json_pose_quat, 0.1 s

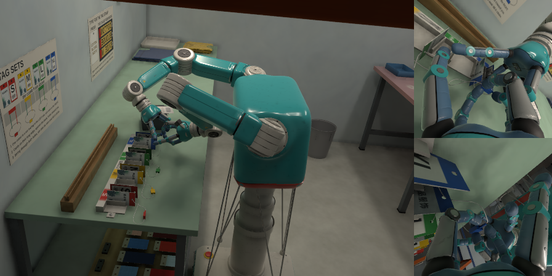R 400 -60 82, -69 29 -66, -67 8 74, 12, tips 0 -12 111, 95 0 109, 0 13 111, -93 0 112. L 410 -37 87, 92 -17 -35, 34 -6 94, 2, tips 0 8 111, 75 0 122, 0 -8 111, -76 0 122. Base. Camera 227 1302 788, 0 -89 -46, -100 -5 8
{"right": {"position": [0.400, -0.060, 0.082], "rotation": [0.195, 0.573, -0.710, -0.360], "gripper": 0.012, "thumb": [0.000, -0.012, 0.111], "index": [0.095, 0.000, 0.109], "middle": [0.000, 0.013, 0.111], "ring": [-0.093, 0.000, 0.112]}, "left": {"position": [0.410, -0.037, 0.087], "rotation": [0.440, 0.628, 0.527, 0.366], "gripper": 0.002, "thumb": [0.000, 0.008, 0.111], "index": [0.075, 0.000, 0.122], "middle": [0.000, -0.008, 0.111], "ring": [-0.076, 0.000, 0.122]}, "base": [0.000, 0.000, 0.000]}

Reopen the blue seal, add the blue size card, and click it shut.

{"right": {"position": [0.400, -0.058, 0.082], "gripper": 0.011, "thumb": [0.000, -0.011, 0.111], "index": [0.096, 0.000, 0.109], "middle": [0.000, 0.011, 0.111], "ring": [-0.096, 0.000, 0.108]}, "left": {"rotation": [0.439, 0.629, 0.528, 0.365], "gripper": 0.000, "thumb": [0.000, 0.000, 0.105], "middle": [0.000, 0.004, 0.103], "ring": [-0.075, 0.000, 0.122]}}
